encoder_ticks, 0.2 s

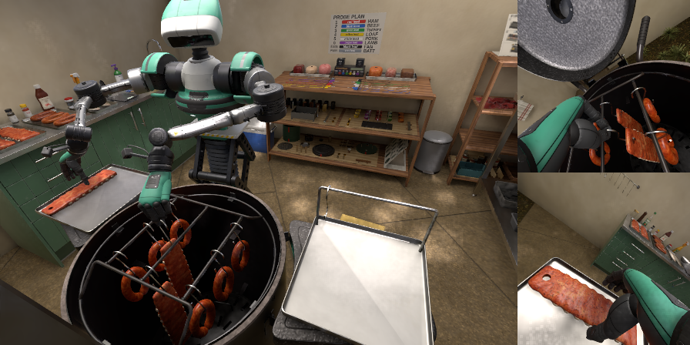R joints 81 55 -89 99 57 -109 138, 475 -343 1036, 6 0 -100, -10 -100 -1, 82, tips 15 -2 125, 21 95 125, 4 95 125, -12 96 122, -27 96 106. L joints 92 36 -97 88 50 -70 72, 613 151 1078, 6 7 -100, -98 -20 -8, 0, tips 14 -42 125, 19 -48 125, 7 -45 63, -10 -43 56, -22 -41 51. Torso joints 377. Base. Camera 994 600 1566, -77 -30 -56, -33 94 -6
2974,2678,1034,3178,2694,804,3617,82,15,-2,125,21,95,125,4,95,125,-12,96,122,-27,96,106,3096,2454,943,3045,2622,1246,2870,0,14,-42,125,19,-48,125,7,-45,63,-10,-43,56,-22,-41,51,377,0,0,2048

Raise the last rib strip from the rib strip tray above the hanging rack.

2941,2670,1025,3167,2674,833,3634,82,15,-1,125,21,95,125,4,95,125,-12,96,122,-27,97,107,3092,2443,940,3038,2609,1218,2906,0,22,-55,120,19,-37,120,7,-45,63,-10,-43,56,-21,-42,51,377,0,0,2048
